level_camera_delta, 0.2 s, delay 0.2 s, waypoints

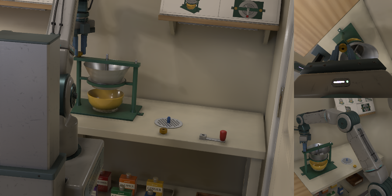R -232 425 1834, 1 100 2, 73 -2 68, 25. Camera 1468, 2 31 95, 100 -6 0

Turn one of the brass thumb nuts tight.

R499500500502608503475
